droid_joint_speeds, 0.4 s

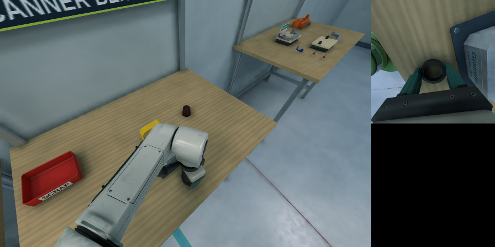R joints -72 74 110 115 -67 -80 36, 667 68 866, 0 0 -100, 99 10 0, 58. Torso joints 478. Base. Head -26 51. Camera 511 161 1393, 57 -28 -78, -45 -90 0

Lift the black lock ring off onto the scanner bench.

[0.00, -0.02, 0.01, -0.02, 0.01, 0.01, 0.00, 0.24, -0.001, 0.000, 0.000, 0.000, 0.00, 0.00]
